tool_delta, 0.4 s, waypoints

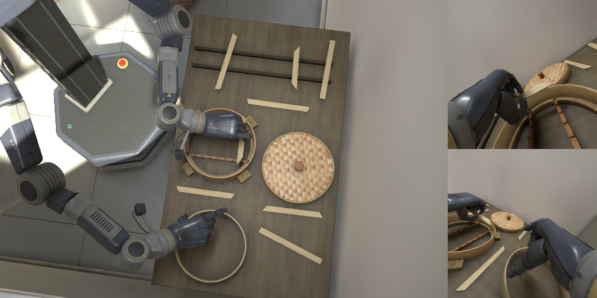R -67 1327 113, 30 86 41, 92 -37 10, 72, tips 15 -12 123, 16 105 124, 6 44 74, -10 40 67, -22 39 60. L 44 1383 339, 62 78 -8, -78 62 11, 5, tips 17 -32 106, 18 -60 108, 6 -43 68, -10 -41 61, -21 -40 56. Base. Camera 1463, -1 98 22, 100 1 0

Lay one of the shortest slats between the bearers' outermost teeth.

R500500500500500500499t500500500i500500500m500500500r500500500l501500500 L512496510503502500498t500499499i500503499m500500500r500500500l501500501 B500500500
